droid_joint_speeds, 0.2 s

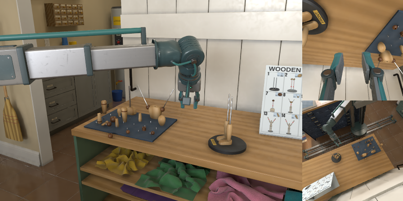R joints 53 92 137 152 31 -82 -73, 611 -562 184, 50 17 -85, -31 95 1, 30. Torso joints 703. Base. Camera -230 -857 474, 84 45 -30, 46 -89 -2

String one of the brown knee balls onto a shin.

[0.01, 0.00, 0.000, 0.000, 0.01, -0.01, -0.01, 0.69, 0.000, 0.001, 0.120, 0.00]
